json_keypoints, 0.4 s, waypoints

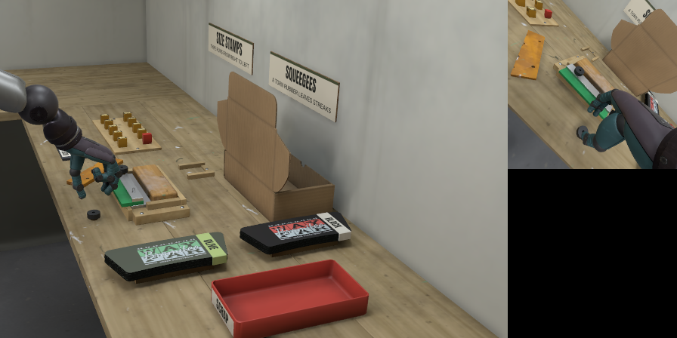R 532 -87 62, -1 -1 -100, 87 50 -2, 39, tips 15 20 124, 24 74 125, 6 74 126, -10 40 66, -21 39 59. Base. Camera 676 -1388 631, 14 92 -37, 99 -14 4
{"arm": {"points": [533.7, -86.2, 181.6, 506.7, -101.6, 62.0, 557.5, -72.6, 61.1], "thumb": [14.7, 20.2, 124.4], "index": [23.7, 73.6, 125.2], "middle": [6.4, 73.9, 125.5], "ring": [-9.7, 39.9, 65.7], "little": [-21.5, 38.8, 59.4]}, "base": [0.0, 0.0, 0.000]}

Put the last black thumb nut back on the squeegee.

{"arm": {"points": [527.2, -100.1, 162.9, 506.3, -122.0, 43.0, 548.1, -79.6, 42.8], "thumb": [14.6, 20.4, 124.4], "index": [23.6, 73.0, 125.2], "middle": [6.4, 74.0, 125.5], "ring": [-9.8, 39.8, 65.6], "little": [-21.5, 38.9, 59.5]}, "base": [0.4, 0.4, 0.000]}
